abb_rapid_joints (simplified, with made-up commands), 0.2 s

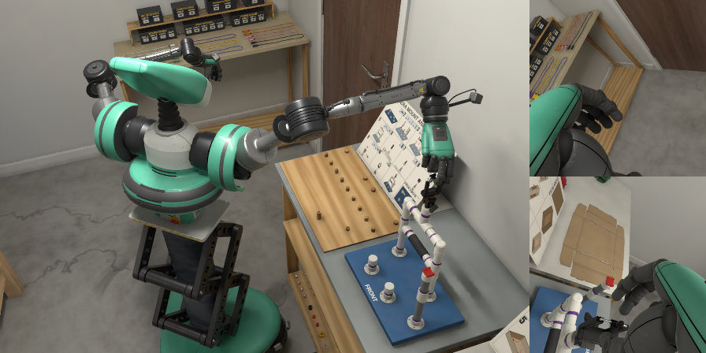R joints 16 137 -46 63 107 -100 100, 113 -759 444, -1 0 -100, -91 -40 0, 34, tips 15 26 124, 21 80 125, 4 69 125, -9 33 67, -20 34 61. L joints 108 52 -90 109 70 -77 59, 535 156 308, 0 0 -100, -100 1 0, 60, tips 15 -9 124, 21 -84 125, 4 -84 125, -13 -85 122, -28 -87 109. Torso joints 286. Base. Camera -902 -783 1298, 66 35 -66, 41 -91 -7
T_ROB_R: MoveAbsJ [16.2,137.4,-46.4,62.5,106.5,-100.2,100.4], v10, fine, tool0;
T_ROB_R: g_MoveTo 33.7;
T_ROB_R: Set_thumb [15.1,25.9,123.9];
T_ROB_R: Set_index [21.0,79.9,125.0];
T_ROB_R: Set_middle [4.1,69.2,125.5];
T_ROB_R: Set_ring [-9.2,33.0,67.4];
T_ROB_R: Set_little [-19.7,34.3,60.6];
T_ROB_L: MoveAbsJ [108.5,51.8,-90.1,108.8,70.4,-77.3,59.0], v10, fine, tool0;
T_ROB_L: g_MoveTo 60.4;
T_ROB_L: Set_thumb [15.2,-8.8,124.1];
T_ROB_L: Set_index [20.8,-84.3,125.3];
T_ROB_L: Set_middle [3.9,-84.1,125.3];
T_ROB_L: Set_ring [-12.8,-84.9,121.7];
T_ROB_L: Set_little [-28.0,-87.0,109.0];
Set_torso [286.0];
Set_base [0.0,0.0,0.0];

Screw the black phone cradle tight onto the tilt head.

T_ROB_R: MoveAbsJ [32.6,143.0,-49.8,79.1,98.9,-85.4,81.3], v400, fine, tool0;
T_ROB_R: g_MoveTo 33.5;
T_ROB_R: Set_thumb [14.6,25.9,123.9];
T_ROB_R: Set_index [20.9,79.8,124.9];
T_ROB_R: Set_middle [4.6,69.1,125.5];
T_ROB_R: Set_ring [-9.5,32.9,67.4];
T_ROB_R: Set_little [-19.3,34.5,60.9];
T_ROB_L: MoveAbsJ [108.5,51.7,-90.1,108.9,70.3,-77.3,59.1], v10, fine, tool0;
T_ROB_L: g_MoveTo 60.1;
T_ROB_L: Set_thumb [15.3,-8.8,124.1];
T_ROB_L: Set_index [20.5,-84.4,125.3];
T_ROB_L: Set_middle [3.7,-84.6,125.3];
T_ROB_L: Set_ring [-12.8,-85.1,121.7];
T_ROB_L: Set_little [-28.0,-86.5,109.1];
Set_base [0.0,-0.1,0.0];
